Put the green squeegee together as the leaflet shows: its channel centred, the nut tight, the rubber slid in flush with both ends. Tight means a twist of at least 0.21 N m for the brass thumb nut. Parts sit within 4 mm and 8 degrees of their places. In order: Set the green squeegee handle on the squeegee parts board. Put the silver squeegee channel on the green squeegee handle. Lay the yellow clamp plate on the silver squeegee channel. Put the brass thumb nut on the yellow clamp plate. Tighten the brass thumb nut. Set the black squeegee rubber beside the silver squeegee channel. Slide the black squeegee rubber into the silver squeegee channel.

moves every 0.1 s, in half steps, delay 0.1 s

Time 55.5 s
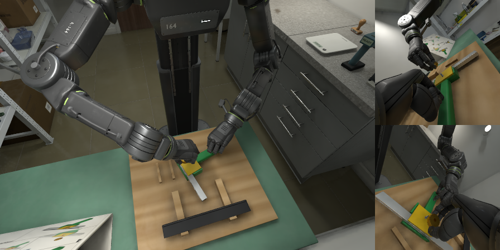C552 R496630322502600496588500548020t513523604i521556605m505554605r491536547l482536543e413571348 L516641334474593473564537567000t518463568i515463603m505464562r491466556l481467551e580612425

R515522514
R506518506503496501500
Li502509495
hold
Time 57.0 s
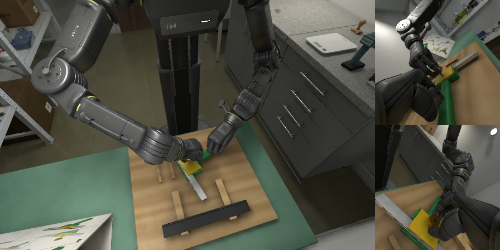C552 R498634325500600500585500553020t513523604i521556605m505554605r491536547l482536543e419574347 L516641334474593473564537567000t518463568i515463603m505464562r491466556l481467551e580612424

R506504494
R504506495
hold
R500504500t502516495i497490497m501494498
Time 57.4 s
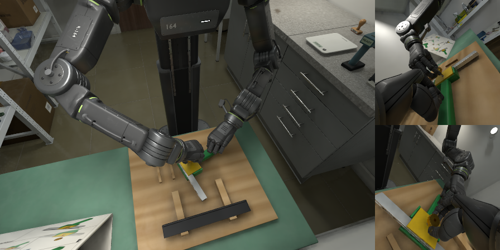C552 R499635324500600500584500553020t513523604i521556605m505554605r491536547l482536543e420574347 L516641334474593473564537567000t518463568i515463603m505464562r491466556l481467551e580612424

R501504502
hold
R502502499
hold
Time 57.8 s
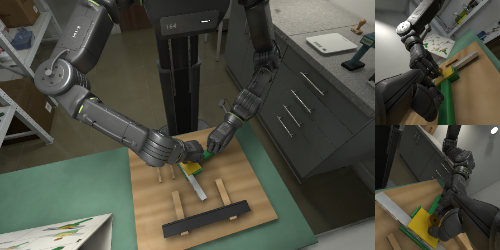C552 R499635324500600500585500553020t513523604i519557605m506554605r491536547l482536543e420575347 L516641334474593473564537567000t518463568i515463603m505464562r491466556l481467551e580612425

R503502498
hold
R503502501
R501502502
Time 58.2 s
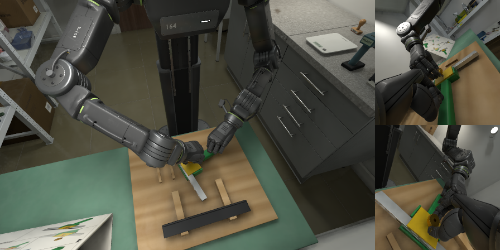C552 R499636324500600500585500553020t513523604i519557605m506554605r491536547l482536543e421575347 L516641334474593473564537567000t518463568i515463603m505464562r491466556l481467551e580612425

R499502503
R500504500
R500506500
R502508499
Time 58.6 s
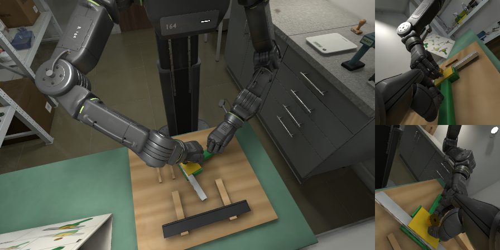C552 R499636324500600500585500553020t513523604i519557605m506554605r491536547l482536543e421575347 L516641334474593473564537567000t518463568i515463603m505464562r491466556l481467551e580612425

R502508499
R502506499
R500504500
R500502500
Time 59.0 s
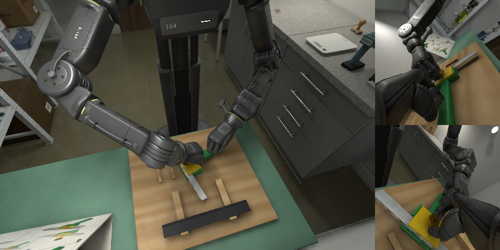C552 R499637324500600500584500553020t513523604i519557605m506554605r491536547l482536543e421576347 L516641334474593473564537567000t518463568i515463603m505464562r491466556l481467551e580612425

R500502500500504500500
R500502500500528500500
R500502500498554501500
R500502500498574501500e452490516
R500500500500582500500 Li502509496
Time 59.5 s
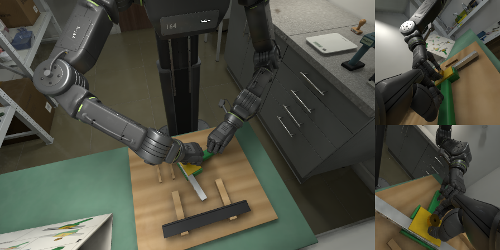C552 R499637324499600500593501536020t513522604i519556605m506554605r491536547l482536543e418576348 L516641334474593473564537567000t518463568i515463603m505464562r491466556l481467551e580612424

R503500501499584498500
R503500501499584498500 Li502509495
R503502501499582498500
R503502501500582500500
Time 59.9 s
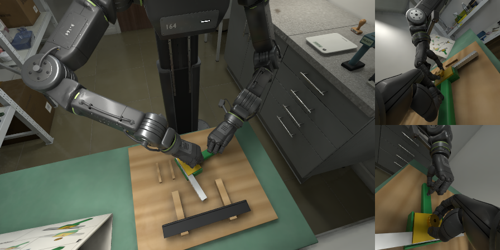C552 R499637324499600500599501488020t513522604i519556605m506553605r491536547l482536543e411574351 L516641334474593473564537567000t518463568i515463603m505464562r491466556l481467551e580612424

R503502501499584498500
R503500501499584498500t502517495i500492498m499495498 Li502508496
R504500500499584498500
R504500500499584498500
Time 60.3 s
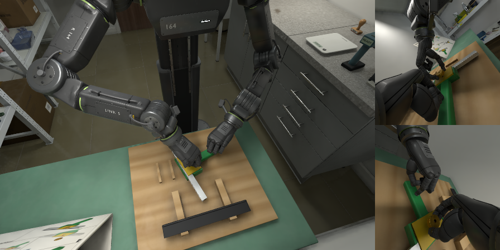C552 R499637324499600500582501442020t511522604i520555605m505553605r491536547l482536543e408579355 L516641334475593473564537567000t518463568i515463603m505464562r491466556l481467551e580612424

R503500498498586501500
R503500498498582501500
R503500498498558501500t506518495i498493498
hold
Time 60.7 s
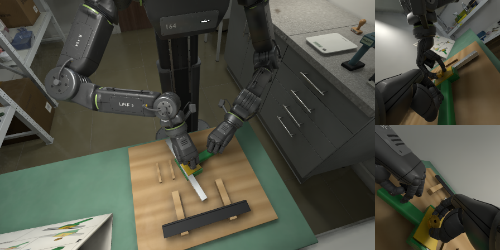C552 R499637324500600500545500411020t510521604i520554605m505553605r491536547l482536543e413588359 L516641334475593473564537567000t518463568i515463603m505464562r491466556l481467551e580612424

hold
hold
hold
R506502499501498502500t503509498i500497499m500498499
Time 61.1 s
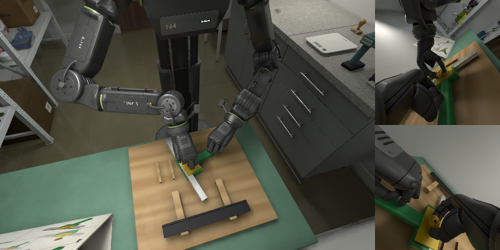C552 R499637324500600500538500407020t510521604i519555605m505553605r491536547l482536543e415590360 L516641334475593473564537567000t518463568i515463603m505464562r491466556l481467551e580612424

R507500500501490502500t499500500i500499500m500500501
R507502500501462502500t500499500i500501500m500501500e482474489
R505502501501432502500t500499500i500502500m500502500
R502502499503412501500t501499500i500503500m500502499
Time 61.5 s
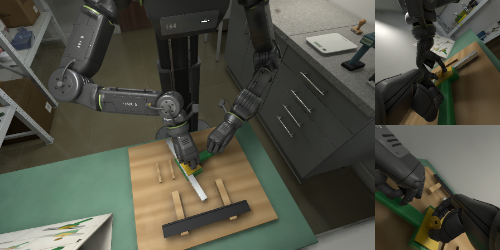C552 R499637324499600500549500413024t509518605i519555605m505554606r491536547l482536543e414589359 L516641334475593473564537567000t518463568i515463603m505464562r491466556l481467551e580612424

R500500500502404499500t501499500i500504500m500503500
R499498498502406499500t502496500i500506500m500508500r500499503l500498502
R499498498502412499500l500499502
R501498497502418499500t502498500r500499506l501498504
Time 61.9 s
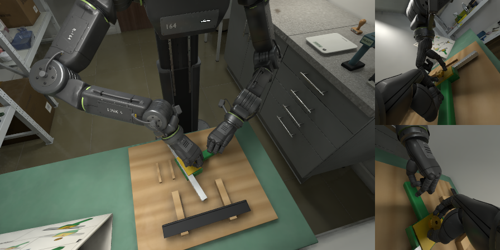C552 R499638324499600500587501451032t511516605i519560605m505560605r491535548l481534544e409580355 L516641334475593473564537567000t518463568i515463603m505464562r491466556l481467551e580612425

R501498497502424499500t501500500r500499504
R502498499502424499500r500500503l500500501
R502498499502422499500t500501500i500501501r500500502l500500501
R502500499502416499500l500500501
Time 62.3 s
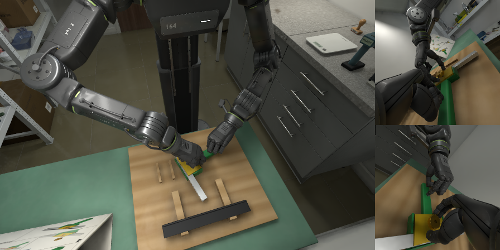C552 R499638324499600500600501495035t512515605i519562605m505563605r491534553l482533547e410573351 L516641334475593473564537567000t518463568i515463603m505464562r491466556l481467551e580612425

R502498499502410499500t500503500i500498500m500497500r500499502l501499503
R503500501502404499500t500505500i500494500m500495500
R503498501502406499500t500505500
R503498501502432499500t500505500i500495500m500495500
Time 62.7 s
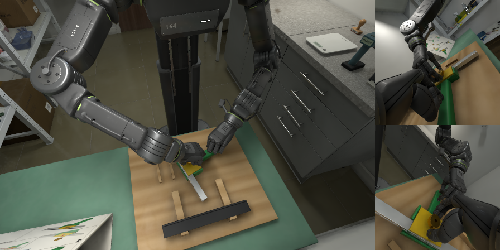C552 R499638324499600500588501547029t512518605i520560605m505560605r491533555l482533550e418574347 L516641334475593473564537567000t518463568i515463603m505464562r491466556l481467551e580612425

R502500499500462500500t500504500i500494500m500495500
R502500499t500499500i500494500m501495500
R502500499498500501500t500499500i500499500m501495500
R500500500501532502500i500500499m500495500e475494505
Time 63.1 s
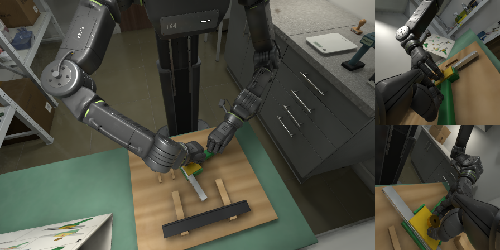C552 R499637324500600500575500566024t513519605i520556606m505554605r491533555l482532550e425575345 L516641334474593473564537567000t518463568i515463603m505464562r491466556l481467551e580612425

R499502498501566502500t500505499i500495499m500499500
R497502499500590500500t500511498i499492498m499497498r500501499l500501499
R498500501499598498500t501516496i499490498m499494497r500500497l500500498
R500500500499594498500t503516496i498490497m500493496l501500498
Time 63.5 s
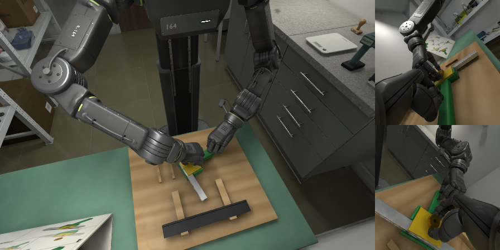C552 R499638324499600500594501535021t511521604i520555606m505553605r491534555l482533549e419574347 L516641334474593473564537567000t518463568i515463603m505464562r491466556l481467551e580612424

R501500502499586498500i498489497m500493497r500500498l501500498
R501500502499580498500t505514496r500500498l501500498
R502500503499576498500r500500498l500500498
R502500503499578498500t505515496m500495498r500500498l500500498
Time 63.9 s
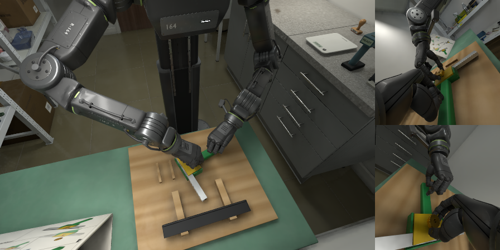C552 R499638324499600500599501484019t511521604i520555606m505552605r492534552l483533547e411573350 L516641334474593473564537567000t518463568i515463603m505464562r491466556l481467551e580612424

R504500502499582498500
R504500502499590498500r500500498l500501498
R504498502499596498500e516552523
R504498502497600499500
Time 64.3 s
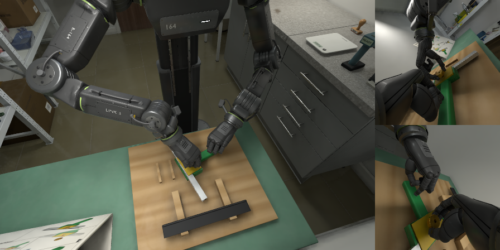C552 R499638324499600501580501440020t511521604i520554606m505552605r492533549l482533544e409578355 L516641334475593473564537567000t518463568i515463603m505464562r491466556l481467551e580612424

R505498501497598499500t506516496r500501499l500501499
R505500501497574499500
R506500503497536499500t505512497i499493498m500496499
R506500503500482500500t502504499i500498499m500499499
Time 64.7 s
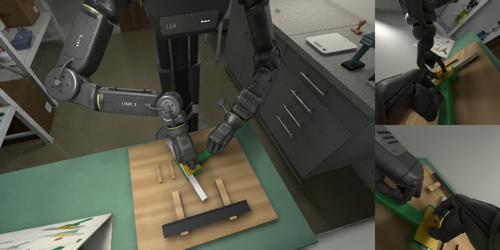C552 R499638324500600501540501408020t510521604i520554606m505552605r492534548l482535543e414587358 L516641334475593473564537567000t518463568i515463603m505464562r491466556l481467551e580612424

R505500501500438500500t500499500i500501500m500501500r500499501l500499501
R505500501500412500500i500502500m500501500e462446483
R505500501502404499500t501499500i500502500m500502500
R503500501502406499500t501498500i500503500m500502500
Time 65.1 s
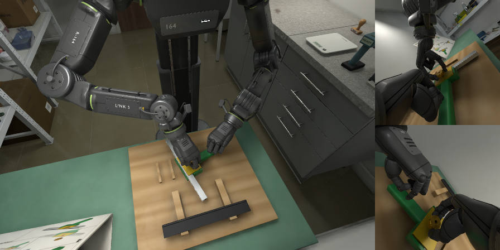C552 R499638324499600500569501427024t510519604i520556606m505554605r492533549l482534544e411584357 L516641334475593473564537567000t518463568i515463603m505464562r491466556l481467551e580612424

R502498499502410499500t501495500i500507500m500507500r500500501
R501496497501416497500t501494500i500507500m500509500r500500502l501499503
R501496497501422497500t501497500m500507500r500501504
R501498497501424497500t501501500m500503500r500500504
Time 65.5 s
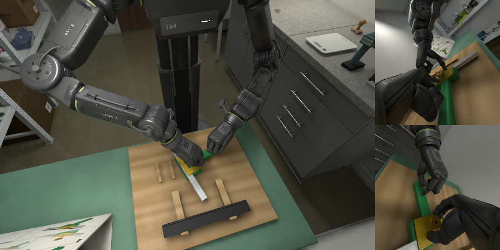C552 R499638324499600500596501472036t511514604i520563606m505562605r492533551l482533546e409574352 L516641334475593473564537567000t518463568i515463603m505464562r491466556l481467551e580612425

R502498499502422499500t501502500r500501503l500500501
R502500499502416499500r500500502l500500501
R502498499502408499500t501504500i500496500m500498500r500500502l500500503
R503498501502402499500t500505500i500494500m500495500
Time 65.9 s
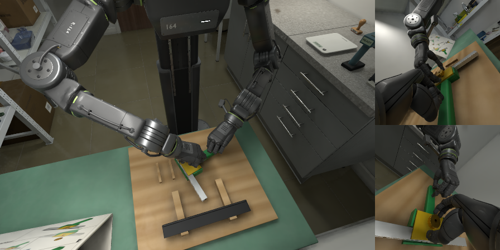C552 R499638324499600500598501519036t512515604i520564606m505563605r492534554l482533548e413571348 L516641334475593473564537567000t518463568i515463603m505464562r491466556l481467551e580612425

R503498501502404499500t500505500i500494500
R503500501500430500500t500504500i500494500m500495500
R503500501500462500500t500504500i500494500m500495500
Rt500502500i500498500m500495500
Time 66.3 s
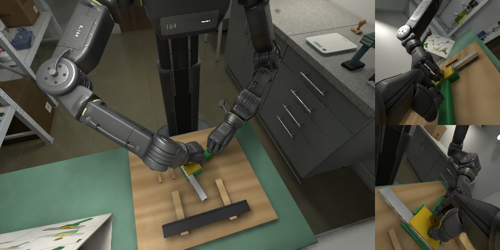C552 R499638324500600500577500564025t513520605i520557606m505558605r492534556l482533550e423573345 L516641334474593473564537567000t518463568i515463603m505464562r491466556l481467551e580612424

R500500500501500502500t500499500m500495500
R500500500501532502500m500495500e478496506
R500502500498566501500t500504499i499495499m500499499
R500502500498590501500t501511498i499493498m500497498r500500499l500500499
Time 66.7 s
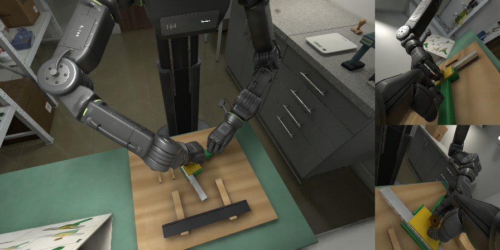C552 R500638324499600500581500559023t512519605i520556606m505553606r492534556l482533550e424573345 L516641334474593473564537567000t518463568i515463603m505464562r491466556l481467551e580612425

R498500501499596498500t502516496i499491497m500495497r500500497l501500498e438484520
R500498500499592498500t503516496i499490498m500494498
R500498500499586498500i498490498m500494498l501500498 Li501508496
R503498501499580498500t504515496i498490497r500500498l500500498
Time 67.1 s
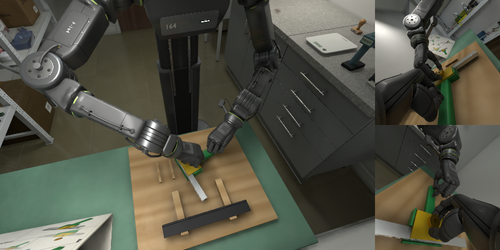C552 R499638324498600500600502508020t511522604i521555606m505553605r492534553l483533548e414571348 L516641334474593473564537567000t518463568i515463603m505464562r491466556l481467551e580612425

R502500503501576497500r500500498l500500498 Li501508496
R502500503499578498500r500500498l500500498
R502498503499582498500 Li499508496
R503498501497590499500t505516496r500500498l500501498 Li499509496
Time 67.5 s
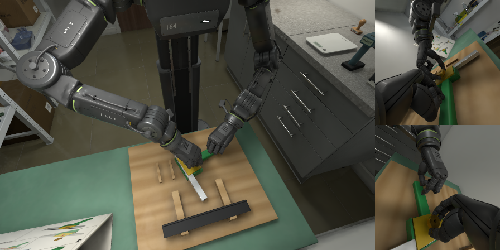C552 R499638324499600501593502462019t510521604i521554605m505552605r492533551l482533546e409572351 L516640334474593473564537567000t518463568i517464603m505464562r491466556l481467551e580612424

R503498501497596499500 Li500509496
R504500500497600499500 Li502510495
R505498501497596499500t507516496r500501498l500501499 Li501509495
R505498501497570499500
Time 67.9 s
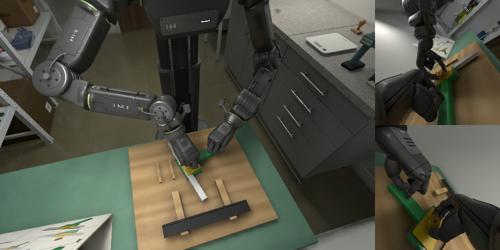C552 R499638324499600501558501419020t510521604i521554605m505552605r492533549l482534544e411581355 L516641334475593473565537567000t518463567i515465603m505464562r491466556l481467551e580612424

Li502508496
Li501507496
Rm500496498r499501499l500501499
hold
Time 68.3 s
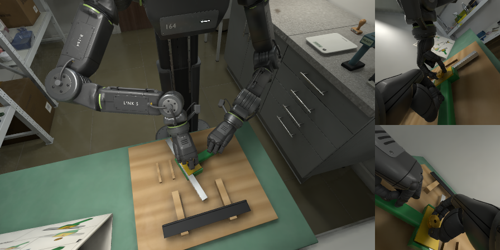C552 R499638324500600500538500407020t511521604i521554605m505552605r492535548l482535543e415587357 L516640334475593473565537567000t518463567i516465602m505464562r491466556l481467551e580612424

Rt505513497i499494498m500497499 L503528505i500504498
R506498503500498500500t502504500i499498500m500499500r501500500l500499500 Li501505497
R507498505500490500500t500499500i500501500m500501500r501499501l500499501
R506498503502466499500t500499500i500501500m500501500e484476493
R505498501503438501500t500498500i500501500m500502500 Li501505498
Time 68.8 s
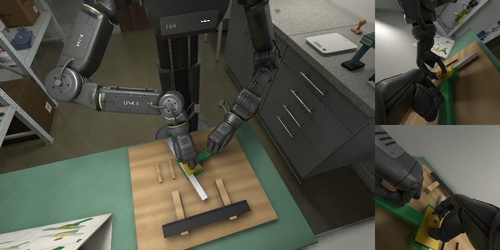C552 R499638324500600500539500408022t510520605i520555606m505553605r492535547l482535543e415586357 L516641334475593473564537567000t518463567i516466602m505464562r491466556l481467551e580612424

R503498501500418500500t501498500i500502500m500502500
R500500500500412500500t501495500i500506500m500507500r500500501l501500501
R500500500500414500500i500507500m500508500r499500503l501498502 Li501505497
R499500498502418499500t501498500l500499504 Li500501499
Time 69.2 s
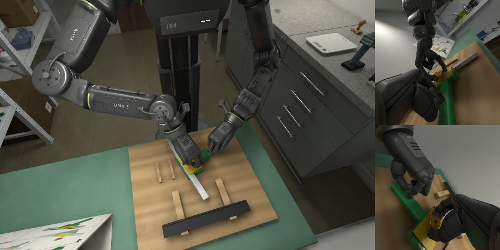C552 R500637325499600500573500432028t511517605i520558606m505557605r492534548l482534544e410579355 L516641334475593473565537567000t518463568i516467602m505464562r491466556l481467551e580612425

R501500497502424499500r500500505l500499504
R501500497502430499500t501501500r500500504
R501498497502436499500m501500500r500500504l501499502
R501498497502438499500r500500502l500500501
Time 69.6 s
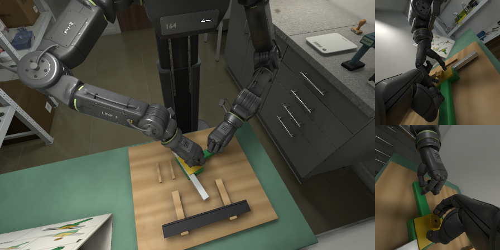C552 R500638325499600500596501471036t512515605i520563606m505563605r492534553l482533548e410571351 L516641334475593473565537567000t518463567i516467602m505464562r491466556l481467551e580612425

R501500497502436499500l500500501
R502500499502434499500
R502500499500426500500l500500501
R503498501500418500500t500503500i499496500m500497500
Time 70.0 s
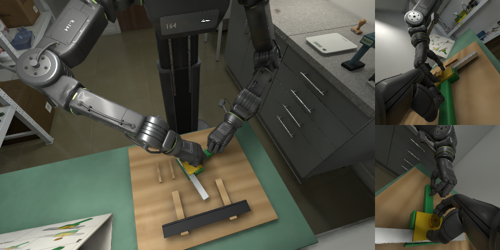C552 R499638325499600500600501509035t512515605i520563606m506563605r492534555l482533549e413569348 L516641334475593473565537567000t518463567i516466602m505464562r491466556l481467551e580612424

R502500499502412499500t500506500i499493500m500495500e557508479
R502500499502414499500m500495500
R502500499502438499500t500505500i500493500m500495500
R502500499500466500500t500505500i500498500m500495500
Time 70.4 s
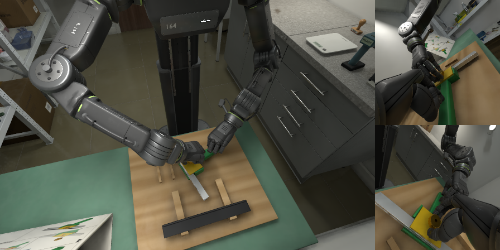C552 R500637325500600500583500555026t512520605i520558606m506559605r492534555l482533550e422571344 L516641334475593473565537567000t518463567i516466602m505464562r491466556l481467551e580612424

R500500500500486500500t500500499i500499499m500495500
R500500500498500501500t500504499i500495498m500499499
R499500498500528500500t501509497i499492498m499497498r500500499l500501499
R499500498500560500500t501512497i499491498m499496498r500500497l501500498
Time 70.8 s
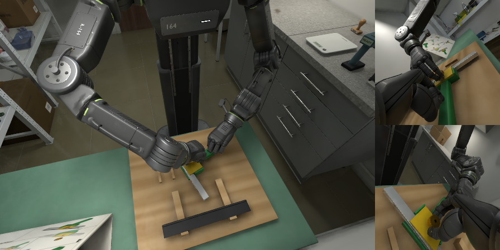C552 R500637325500600500574500567023t513521605i520557605m506556606r492534555l482533550e425571343 L516641334475593473565537567000t518463567i516466602m505464562r491466556l481467551e580612424

R499500498500582500500t501512497m500495498e441488518
R499500498498590501500t501513497i499491498m500495498l501500498
R501500497500584500500t502514497i499490498m500494498r500500498l501500498
R502500499499578498500t502514496i498489497r500500498
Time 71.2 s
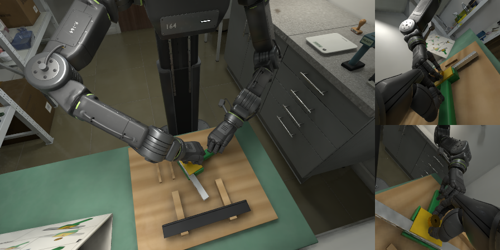C552 R500637325499600500595501533021t512523604i521557606m505556605r492534553l483533548e417570346 L516640334475593473565537567000t518463567i516466602m505464562r491466556l481467551e580612424

R502500499499570498500r500500498l500500498
R500500500499566498500t502515496i498490497r500500498l500500498
R502500499502564499500r500500498
R502500499502564499500
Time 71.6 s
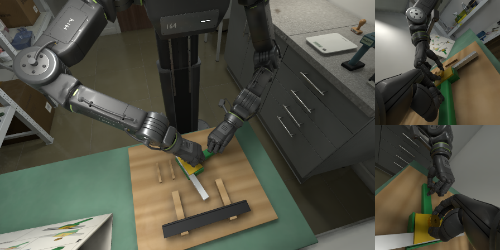C552 R500637325499600500599501489021t512522604i521556606m505555605r492534550l483533546e411568348 L516640334475593473565537567000t518463567i516466602m505464562r491466556l481467551e580612424

R502500499500568500500r499501498l500501499
R502500499499574498500
R501500497497582499500
R501500497497588499500e517550518
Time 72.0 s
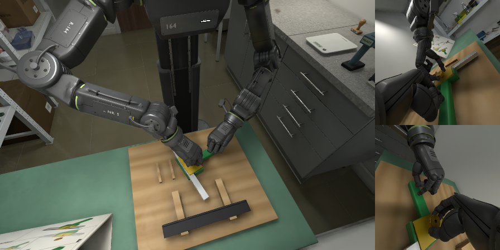C552 R500637325499600501587501452021t511522604i521555606m505555605r492534548l482534544e409573351 L516641334475593473565537567000t518463567i516466602m505464562r491466556l481467551e580612424

R501500497498592501500t504515496r500501499l500501499
R502500499500590500500
R502500499500566500500
R502500499498532501500t502512497i498493498m500496498
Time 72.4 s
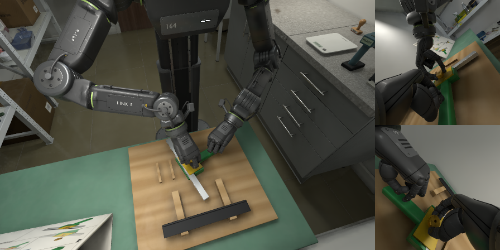C552 R500637325500600501551501414021t512522604i521555606m505555605r492535547l482535543e413582354 L516640334475593473565537567000t518463567i516466602m505464562r491466556l481467551e580612424

R502500499498484501500t501504499i499498499m500499499
R502500499500444500500t500499500i500501500m500501500 Li500502499
R501500497500420500500t500499500i501501500m500501500e465450488
R501502497500410500500t500499500i501502500m500502500
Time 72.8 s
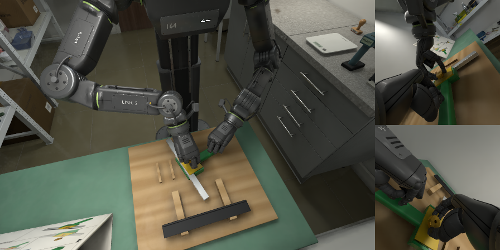C552 R500637325500600500550500413023t512520605i520556605m505556605r492535547l482535543e413582355 L516641334475593473565537567000t518463567i516466602m505464562r491466556l481467551e580612424

R501502497500412500500t499498500i500503500m500503500
R499500498502416499500t499495500i500507500m500506500r500500501l500500501
R500500500502422499500t500495500i499506500l500498502
R499498498502428499500t500497500r500499505l500498505
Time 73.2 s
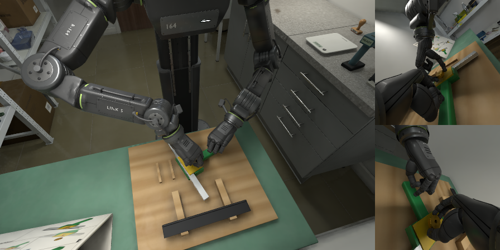C552 R500638325499600500586501450029t512518605i521560605m505559605r492535547l482535543e410573351 L516641334475593473565537567000t518463567i516466602m505464562r491466556l481467551e580612424

R501500497502434499500t501500500i499501500r500499504l500499503
R501500497502436499500
R502500496502436499500r500500502l501500501
R502498499502434499500
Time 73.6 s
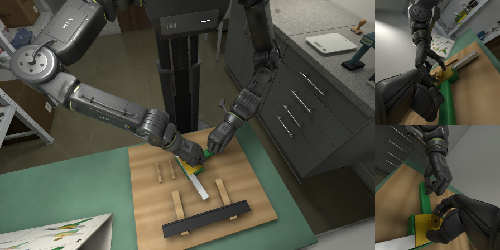C552 R499638325499600500599501489035t513515605i520563605m505563605r492534552l481533547e412566347 L516641334475593473565537567000t518463567i516466601m505464562r491466556l481467551e580612424

R502498499500426500500r500500502l500500501
R503500501502416499500t500504500i500497500m500498501r500500503l500500502
R502500499502410499500t500506500i500495500m500496501
R503500501502412499500i500495500m500495500
